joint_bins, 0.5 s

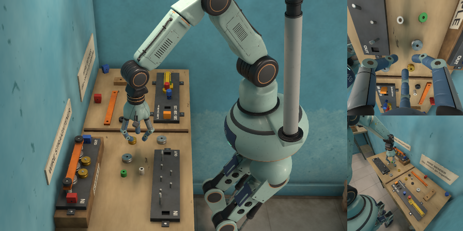R joints -17 21 104 -3 47 58, 444 141 104, 0 0 -100, 79 -62 0, 35, tips 0 -26 146, 22 13 146, -22 13 146. Torso joints 269. Base. Camera 557 1421 1132, -15 -79 -59, -98 18 1

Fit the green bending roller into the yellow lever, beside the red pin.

108 179 65 124 144 186 64 128 129 129 128 128 128 128 128 128 128 128 128 128
